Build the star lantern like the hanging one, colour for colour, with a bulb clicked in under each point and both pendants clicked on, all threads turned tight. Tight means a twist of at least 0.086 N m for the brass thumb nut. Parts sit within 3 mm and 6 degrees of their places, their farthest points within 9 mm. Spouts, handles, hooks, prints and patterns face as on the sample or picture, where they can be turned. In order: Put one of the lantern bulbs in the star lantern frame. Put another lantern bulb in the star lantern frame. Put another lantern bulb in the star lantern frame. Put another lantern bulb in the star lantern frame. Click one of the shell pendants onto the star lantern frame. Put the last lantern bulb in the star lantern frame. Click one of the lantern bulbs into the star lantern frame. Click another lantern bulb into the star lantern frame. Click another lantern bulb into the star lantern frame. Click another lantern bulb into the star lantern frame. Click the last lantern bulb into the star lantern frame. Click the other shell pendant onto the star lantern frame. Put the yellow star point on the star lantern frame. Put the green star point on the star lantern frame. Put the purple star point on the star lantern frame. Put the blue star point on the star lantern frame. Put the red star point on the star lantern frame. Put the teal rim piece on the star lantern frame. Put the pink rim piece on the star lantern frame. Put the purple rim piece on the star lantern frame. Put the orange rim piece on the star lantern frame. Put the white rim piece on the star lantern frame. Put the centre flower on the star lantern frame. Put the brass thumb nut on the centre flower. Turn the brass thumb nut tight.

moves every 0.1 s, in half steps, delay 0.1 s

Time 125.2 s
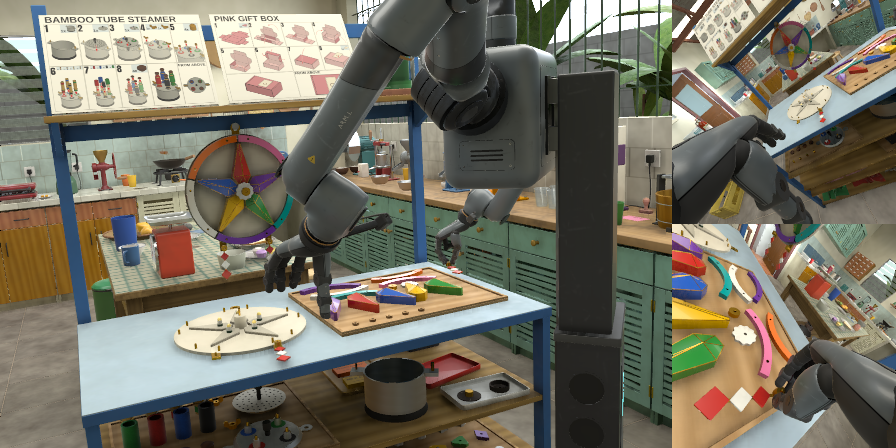C510 R580617736500600501413500549007t517535623i525559624m506558624r487542557e636513668 L480571502489598516556520420096t517513622i529394623m506393625r482393621e537456449

R498476499
hold
R500498500
hold
hold
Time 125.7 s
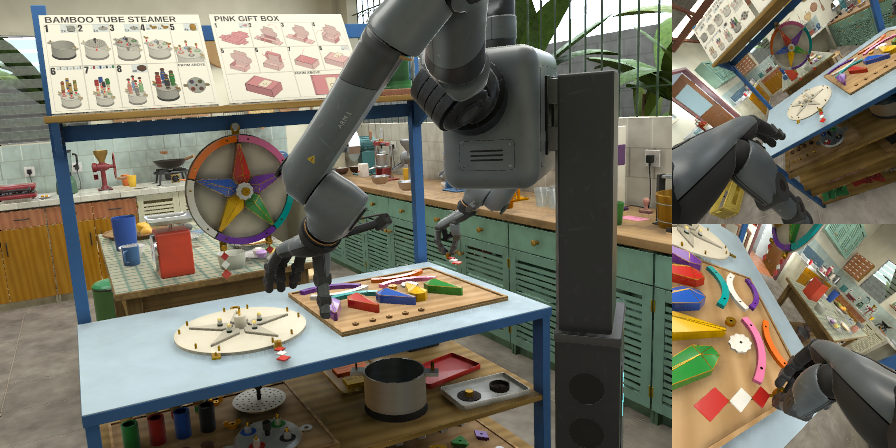C510 R579611736500600501413500549007t517535624i525559625m506558625r486543556e637507669 L480571502489598516556520420096t517513622i529394623m506393625r482393621e537456449

B500500503
B500500510
B500500522
R498498499 L501502498 B500500535
R496498499 B500500545
B500500554
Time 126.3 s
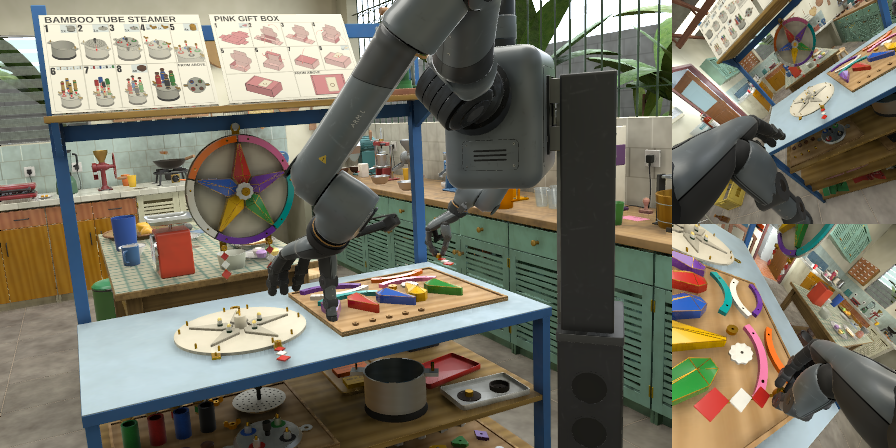C510 R569611735500600500410500543007t517535624i525559625m506558625r486543556e630507671 L483571496488598516561520423096t517513622i529394623m506393625r482393621e543456446

L501500498 B500500561
R498500499 B500500568
L502500499 B500500573
R500500500500498500500 B500500577
B500500579
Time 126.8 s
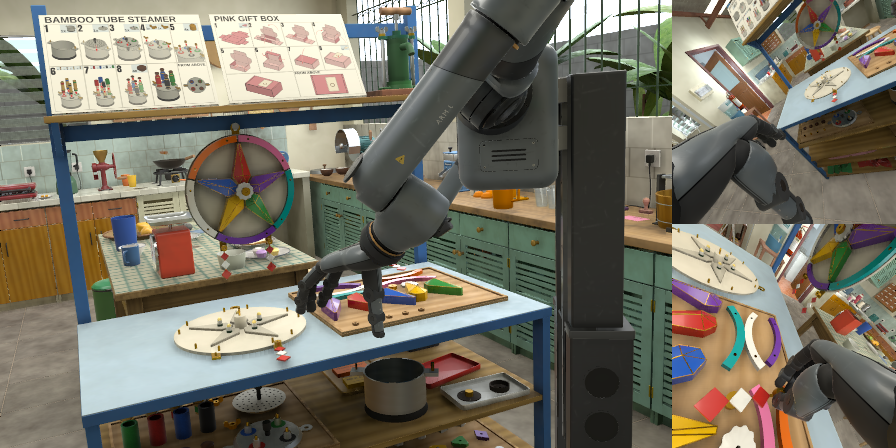C510 R526611725500600501402500521007t517535624i525559625m506558625r486543556e601507678 L500571472484598512577520440096t517513622i529394623m506393625r482393621e569456438

B500500579
B500500578
B500500575
B500500570
B500500564
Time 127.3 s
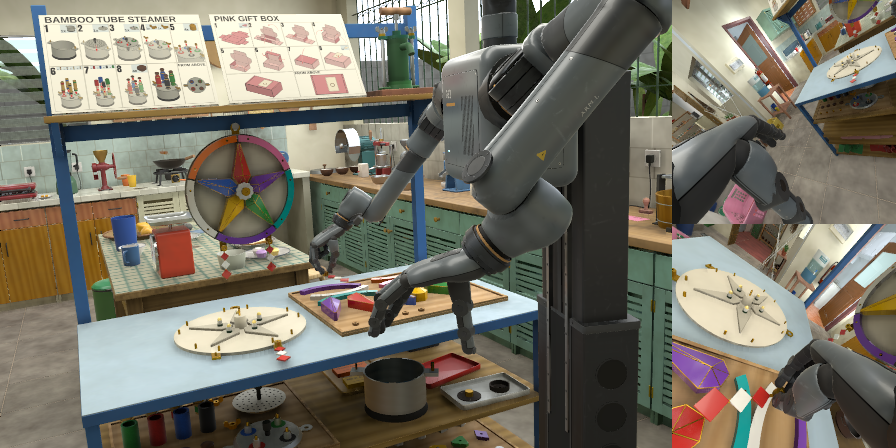C510 R478611699500600500400500491007t517535624i525559625m506558625r486543556e563507676 L526571450481598507591520465096t517513622i529394623m506393625r482393621e603456437

B500500556
B500500547
R502500501 B500500536
R501500502 L498498501 B500500525
R501500502 B500500514
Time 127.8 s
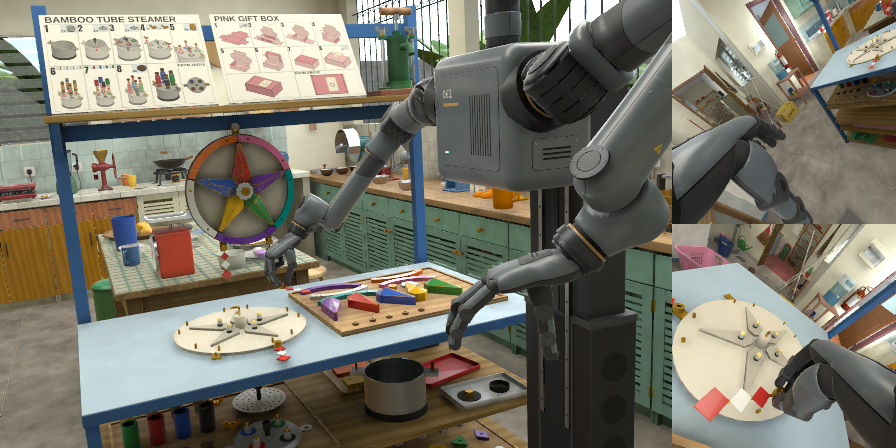C510 R451611674500600501404500471007t517535624i525559625m506558625r486543556e539507668 L548572439480598504597520484096t517513622i529394623m506393625r482393621e625456442

R503500503500502500500 L498500501 B503500505
B514500500
B529500499
B542500499
B548500499
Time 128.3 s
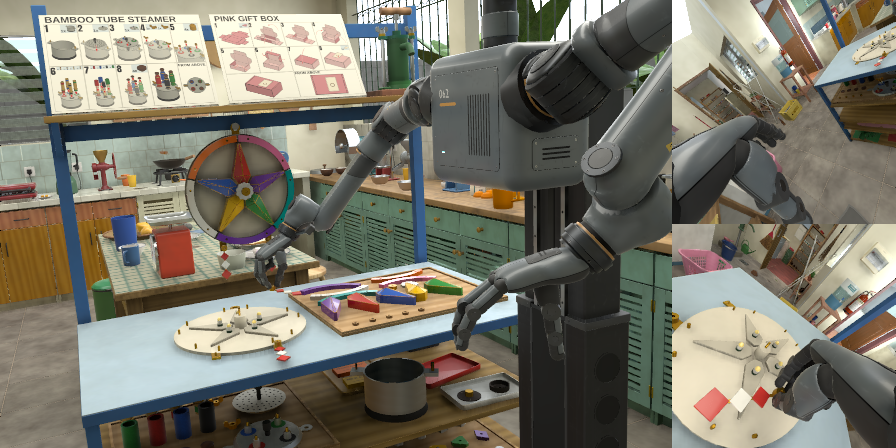C510 R444610670499600500405499470007t517535624i525559625m506558625r486543556e531507665 L547571437479598503597521486096t517513622i529394623m506393625r482393621e622456441

R489504497 B546500499
B535500500
B518500500
B504500493
B498500477
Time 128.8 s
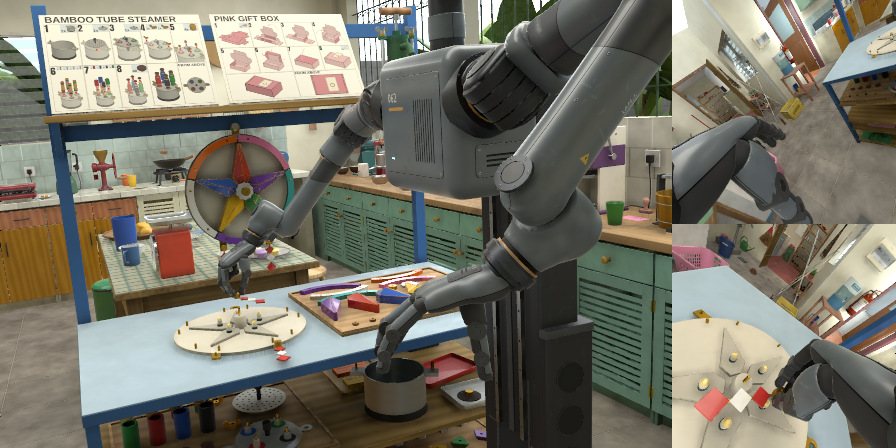C510 R422612662501600501405501470007t517535624i525559625m506558625r486543556e512507658 L523572429481598503597519486096t517513622i529394623m506393625r482393621e603456434

R511496505 B498500458
L494500500 B500500444
B501500443
B500500451
B500500467
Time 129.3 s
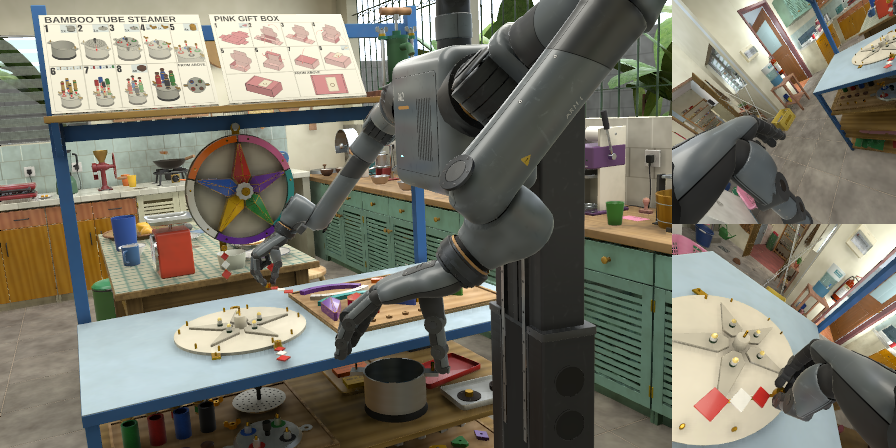C510 R444611683500600501401500484007t517535624i525559625m506558625r486543556e531507665 L509571437481598506594520472096t517513622i529394623m506393625r482393621e586456429

B500500486
R503496497 L509498498
hold
L497502497
hold
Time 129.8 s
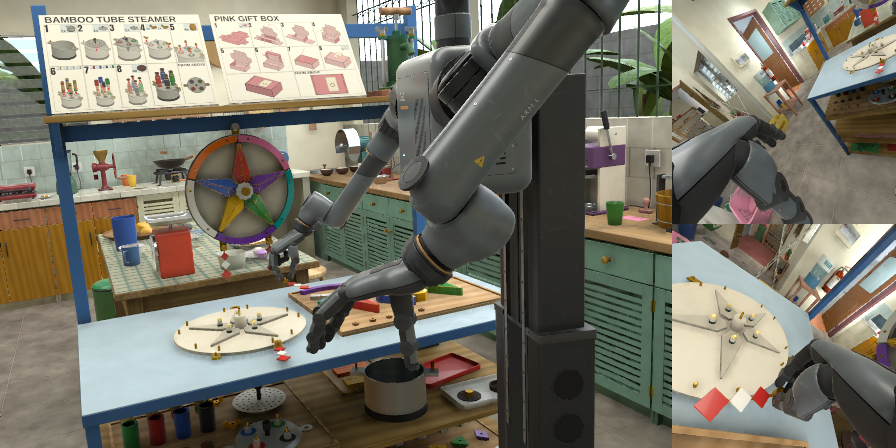C510 R453611689500600501400500491007t517535624i525559625m506558625r486543556e538507667 L504571440481598507592520466096t517513622i529394623m506393625r482393621e580456428

hold
hold
hold
hold
hold
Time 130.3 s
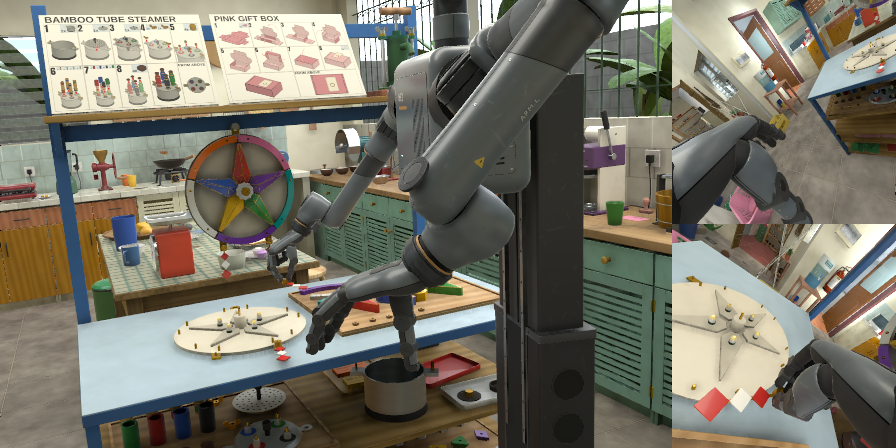C510 R452611689500600501400500490007t517535624i525559625m506558625r486543556e538507666 L504571440481598507592520466096t517513622i529394623m506393625r482393621e580456428

R495500488500502500500
R489500474500506500500
R481498451500510500500
R472498427500514500500
R464500410500518500500i499491496m500493496
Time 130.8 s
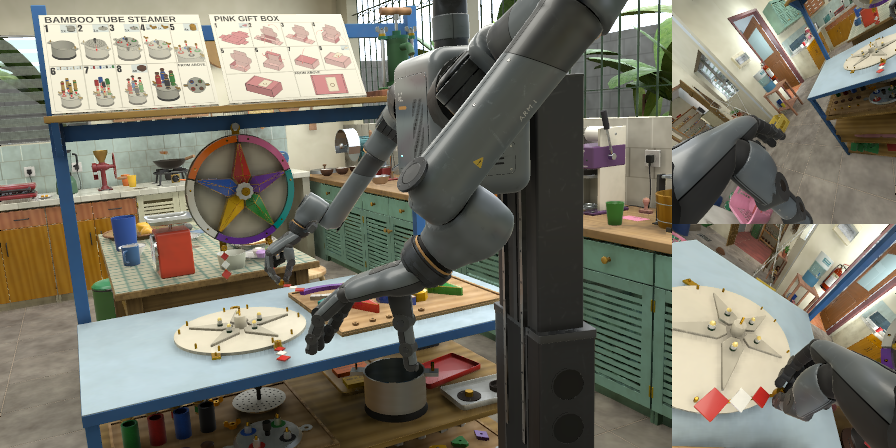C510 R450611683500600500400500495007t517535624i525559625m506558625r486543556e538505667 L503571440481598507592520466096t517513622i529394623m506393625r482393621e580456428

R461500401500520500500t501516495i499490496m500492496
R459500398500522500500t501518494i499489496m500491496
R459498398500522500500t502519493m500491496
R459500398500520500500
R460502396500520500500
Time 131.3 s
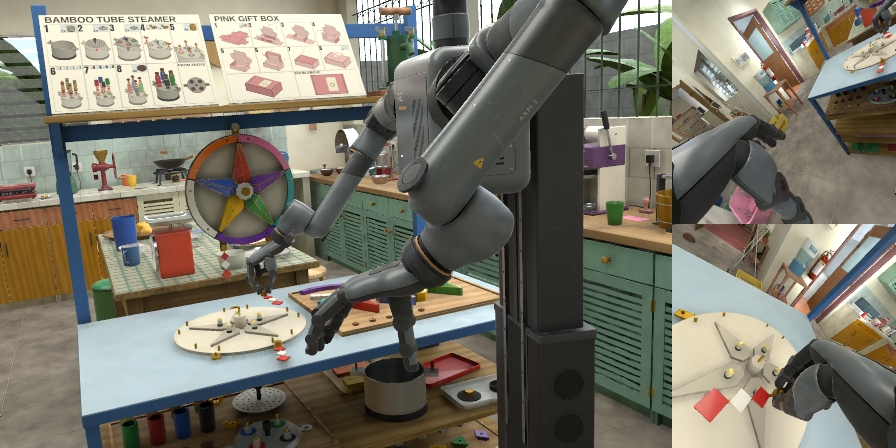C510 R439611657500600500401500514007t517535624i525558624m506558625r486543556e530504666 L503571440481598507592520466096t517513622i529394623m506393625r482393621e580456428

R460500396500520500500e461544484
R460500396500520500500
R459500398500520500500t502518493
R459500398500522500500
R459500400500522500500t500494503i500502502m500503503r500498511
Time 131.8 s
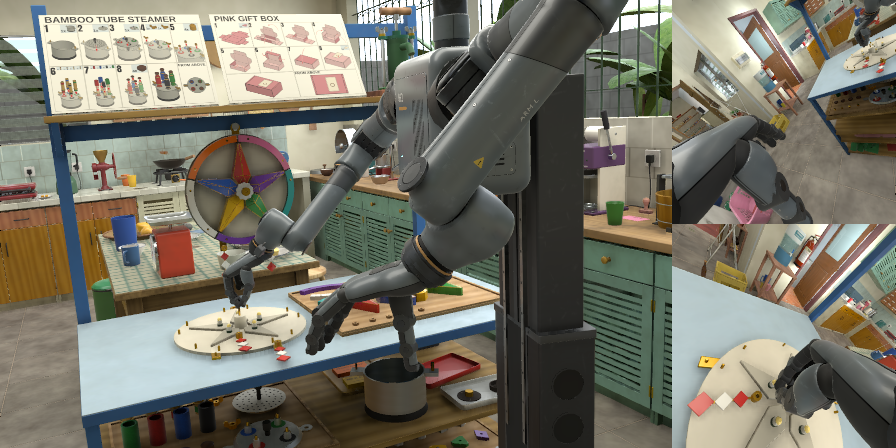C510 R428611629500600500405500532000t517544621i524554623m506552622r486543556e520518661 L503571440481598507592520466096t517513622i529394623m506393625r482393621e580456429

R460504403500520500500t500497503i500499502m500500503e448564445
R466516412500518500500i500498501m500499502
R473534429500514500500t500499500i500498499m500499500
R484552456500508500500t501510497i499494498m500495498r500500499
R494538486t502517494i499491497m500492496r500500497
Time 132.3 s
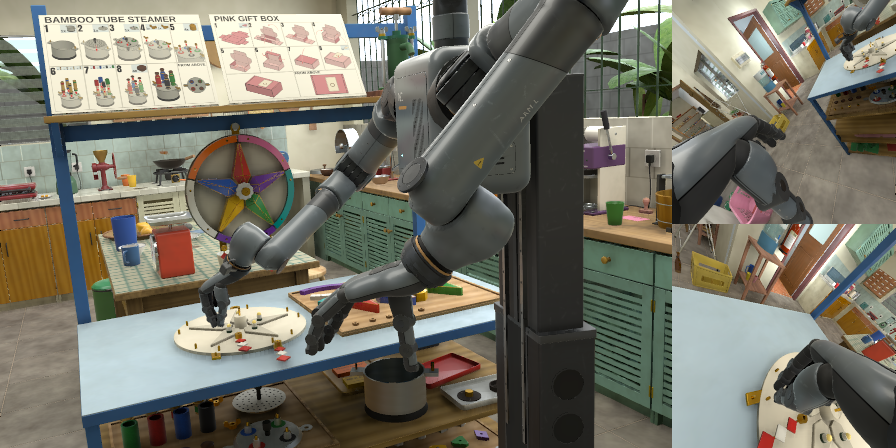C510 R419615604500600500413500549000t517541624i524554625m506552625r487541567e508535646 L503571440481598507592520466096t517513622i529394623m506393625r482393621e580456428

R500514500t502520492i499489496m500491495
Rt501510496i499494498m500496498r500500497
R502500501t501502499i500498499m500499500r500500497
Rt501501499m500500501r500500497
Rr500500497
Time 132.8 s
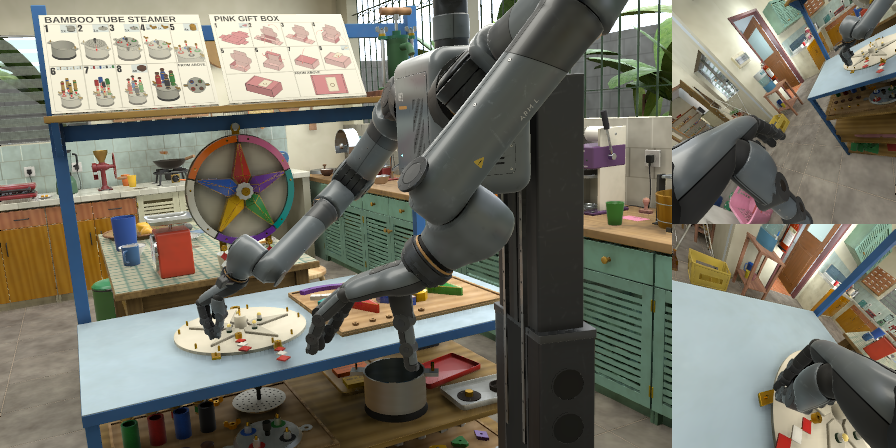C510 R418620602500600500413500550000t516543623i524553625m506550624r487541563e506538643 L503571440481598507592520466096t517513622i529394623m506393625r482393621e580456428

R500494500t500500499i500500499m500501500r500500499
R500486500t500494500i501506500m500508500r500500502
R500476500t500487501i501512501m500514500r500500505
R500466500t500485501i501513501m500514500r500500506
R500468500t500490501i501508500
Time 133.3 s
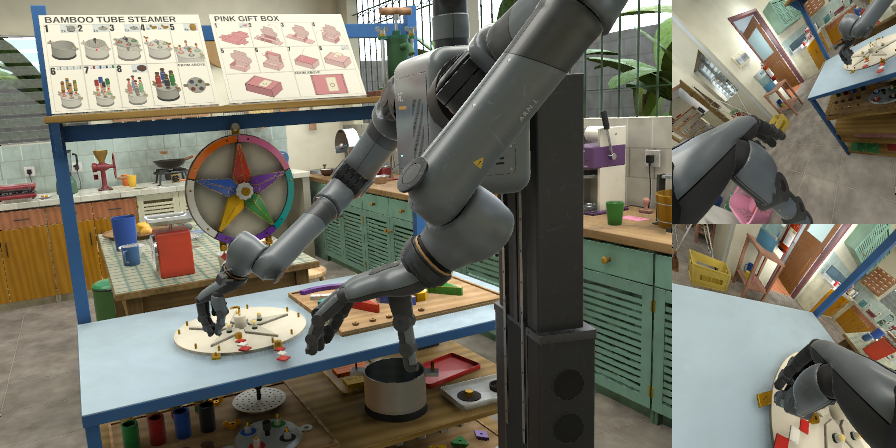C510 R418617602500600500413500550004t517537623i525558625m506557624r487540563e507537644 L503571440481598507592520466096t517513622i529394623m506393625r482393621e580456428

R500478500
R500488500
hold
hold
hold
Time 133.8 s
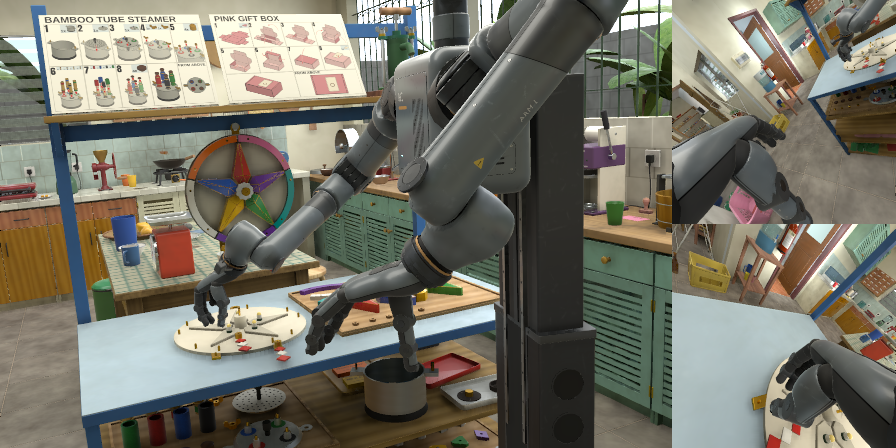C510 R418611602500600500413500550023t517527624i525566625m506566624r487541567e507536645 L503571440481598507592520466096t517513622i529394623m506393625r482393621e580456428

B500500506
B500500520
B500500539
L503500497 B500500554
R499498496 B500500561
B500500560
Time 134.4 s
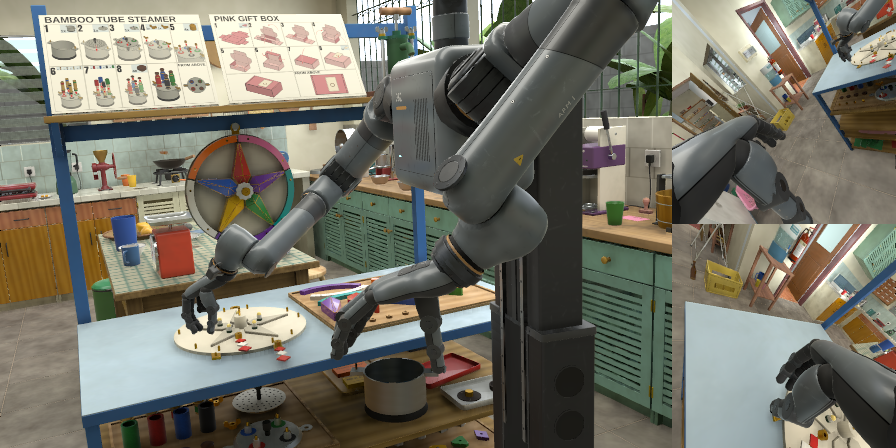C510 R412612588500600499409500541023t517527624i525566625m506566624r487541567e497536639 L514571435481598505595520475096t517513622i529394623m506393625r482393621e591456431

R501500498 B500500553
B500500539
R501502504 B500500520
L497500503
R501500504
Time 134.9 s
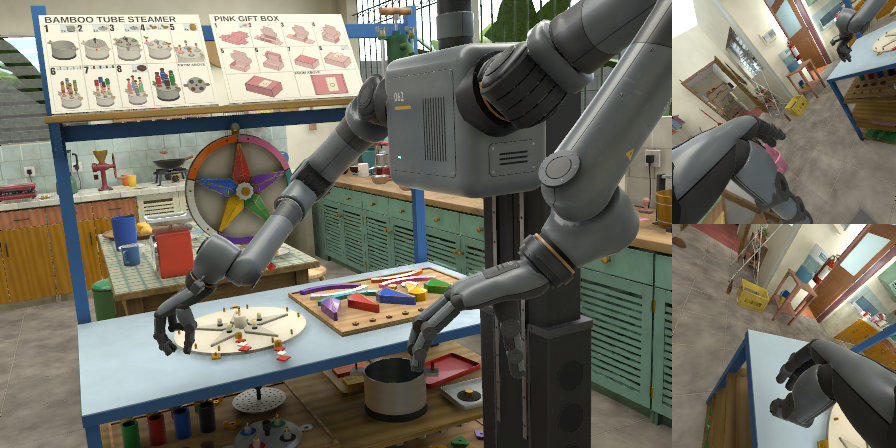C510 R407611560500600500403500525023t517527624i525566625m506566624r487541567e481536626 L533571427480598502598520492096t517513622i529394623m506393625r482393621e610456437

R499500502
hold
hold
R502500501
R503498509500496500500
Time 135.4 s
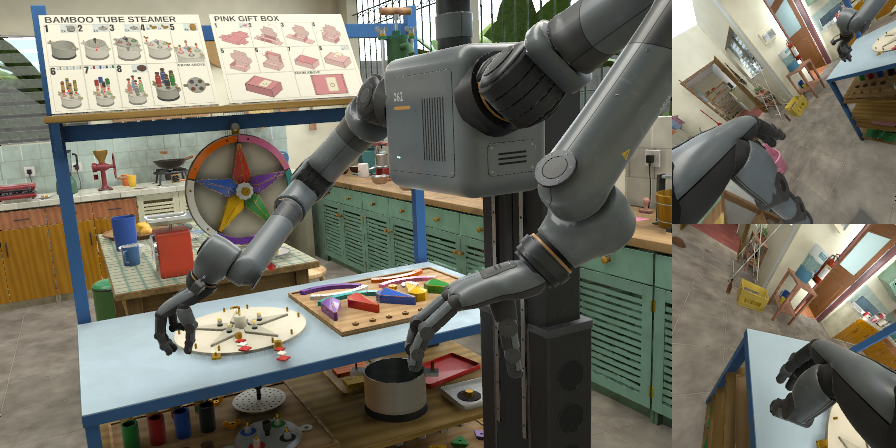C510 R407612561500600500403500525023t517527624i525566625m506566624r487541567e482536626 L532572428480598502598520491096t517513622i529394623m506393625r482393621e609456436

R504498520500490500500
R510498536500484500500
R516498553500476500500
R519500568500468500500
R523500578498464499500
